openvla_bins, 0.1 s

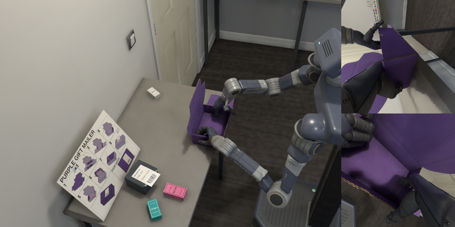R 295 7 1954, 45 58 67, -84 3 54, 96, tips 15 -9 124, 21 101 126, 4 104 125, -13 103 121, -29 102 104. L 155 135 1850, -70 25 66, -32 72 -62, 6, tips 14 -36 123, 21 -58 123, 4 -56 124, -12 -58 121, -27 -58 109. Base. Camera 2377, -9 -67 -74

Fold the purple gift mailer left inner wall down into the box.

128 128 128 128 128 128 255 128 128 128 128 129 127 128 128 128 128 128 128 128 128 128 129 130 131 127 127 128 1 128 128 128 128 128 128 128 127 128 128 128 128 128 128 128 128 128 128
